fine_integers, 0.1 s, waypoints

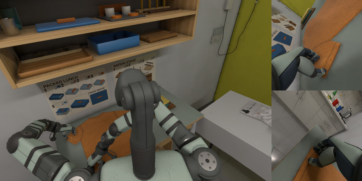R 277 229 13, 0 0 -100, -33 94 0, 28, tips 13 18 104, 18 59 105, 3 59 105, -10 58 102. L 540 427 14, 5 3 -100, -56 83 0, 36, tips 12 -15 104, 18 -63 106, 3 -63 105, -10 -63 102. Base. Camera -189 35 800, 83 -9 -55, -14 -99 -6
27705,22937,1328,5237,-30928,-17,2828,1282,1843,10446,1765,5918,10536,339,5944,10497,-1037,5819,10230,54006,42726,1368,-8966,29503,241,3561,1230,-1497,10447,1793,-6317,10558,310,-6320,10548,-1036,-6290,10223,0,0,0

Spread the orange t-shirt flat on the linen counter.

27912,22531,1059,5244,-30920,15,1870,1281,2287,10446,1764,5295,10542,339,5417,10498,-1037,5194,10232,54151,42473,947,-9004,29544,324,2492,1222,-1971,10451,1789,-5564,10556,311,-5767,10547,-1035,-5660,10222,7,-21,-5
